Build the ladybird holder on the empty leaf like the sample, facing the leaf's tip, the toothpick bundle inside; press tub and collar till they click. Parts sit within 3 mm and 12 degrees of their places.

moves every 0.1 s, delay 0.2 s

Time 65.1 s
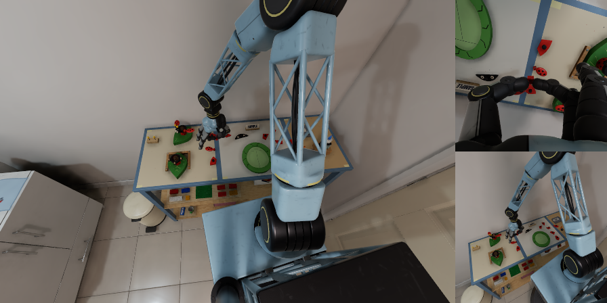C556 R482691393502600500406502466005t500484658i530595676m500512660r470596676e533529348

R450503483500468501500e484513514
R448503482500468501500
R447503483500468501500
R447504482499468500500
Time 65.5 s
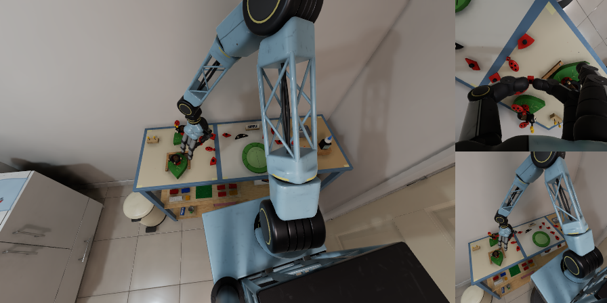C556 R461693386502600500432501426005t500484658i530595676m500512660r470596676e526534353

R445505481499468500500
R442507480500468501500
R444511481500469501500
R449516482500472501500
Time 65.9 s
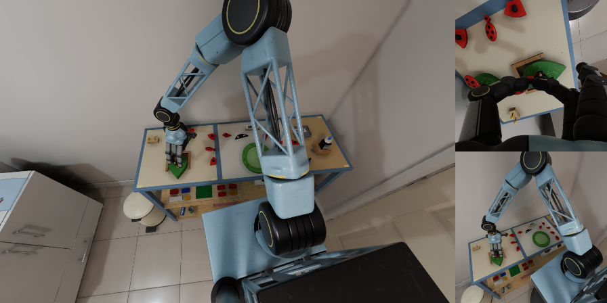C556 R437695378502600500474500403005t500484658i530595676m500512660r470596676e516541359

R463520487500479501500
R482522494500489500500
R496517498
R501509500
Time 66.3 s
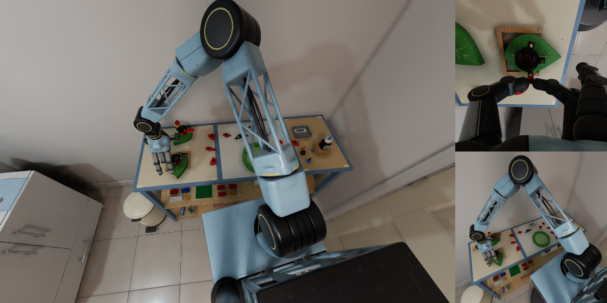C556 R419702371502600500510500401005t500484658i530595676m500512660r470596676e503553364

hold
hold
hold
hold
